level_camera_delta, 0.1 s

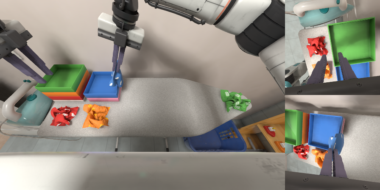R -110 261 322, -34 94 0, 94 34 0, 4. L -390 266 278, 0 100 0, 1 0 100, 36. Base. Head 0 55. Camera 1344, 0 82 57, 100 0 0

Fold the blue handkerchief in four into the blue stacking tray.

R474499509501500504496 L500500500 B500500500 E500500
